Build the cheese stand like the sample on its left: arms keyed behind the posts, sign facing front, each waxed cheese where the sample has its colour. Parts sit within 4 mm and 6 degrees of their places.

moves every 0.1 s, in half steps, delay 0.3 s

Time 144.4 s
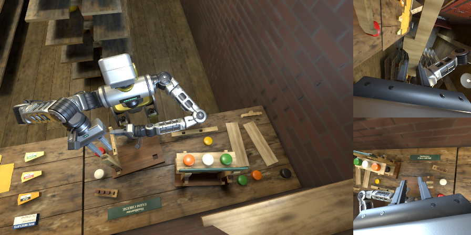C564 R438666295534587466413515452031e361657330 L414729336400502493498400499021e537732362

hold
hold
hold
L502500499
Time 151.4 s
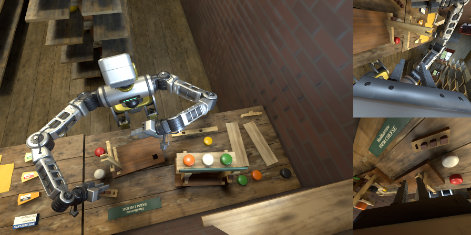C564 R418742267539585535408532524024e357695309 L459693323415553494447415496039e550696373

R489554483498500501500e515516493
R495532491e510508497 Le501492504
R499512496
hold
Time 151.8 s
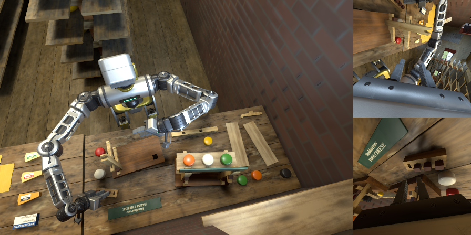C564 R414759262539584537408532523024e361703306 L460692323416553494447415496039e550696374

R500500500
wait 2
R500504500
R500508500
R500510500
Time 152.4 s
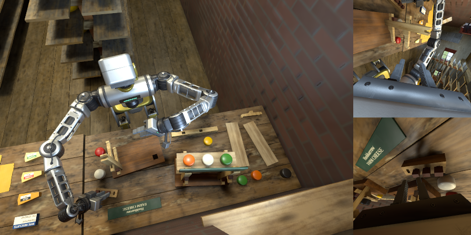C564 R414761261539585536408532523024e362704306 L460692323415553494447415496039e550695375

R499510498
R500510500
R500510500
R500510500
